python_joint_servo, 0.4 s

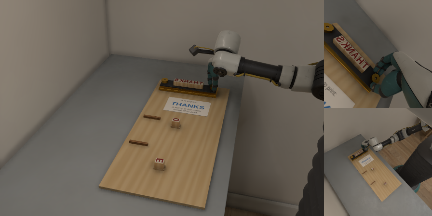R joints 11 33 84 -2 -84 72, 428 -548 45, -1 0 -100, 26 -97 0, 26, tips 15 26 124, 24 68 125, 6 67 125, -10 41 59, -22 41 53. Torso joints 398. Base. Camera 335 596 654, 20 -82 -53, -97 -25 1
arm.servo_j([0.192, 0.582, 1.465, -0.044, -1.463, 1.257])
arm.gripper.move(0.026)
arm.move_thumb(0.015, 0.026, 0.124)
arm.move_index(0.024, 0.068, 0.125)
arm.move_middle(0.006, 0.067, 0.125)
arm.move_ring(-0.010, 0.041, 0.059)
arm.move_little(-0.022, 0.041, 0.053)
torso.move(0.398)
base.move(0.000, 0.000, 0.000)

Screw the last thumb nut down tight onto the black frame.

arm.servo_j([0.035, 0.716, 1.580, 0.184, -1.218, 0.998])
arm.move_index(0.024, 0.067, 0.125)
arm.move_ring(-0.010, 0.041, 0.060)
arm.move_little(-0.022, 0.041, 0.055)
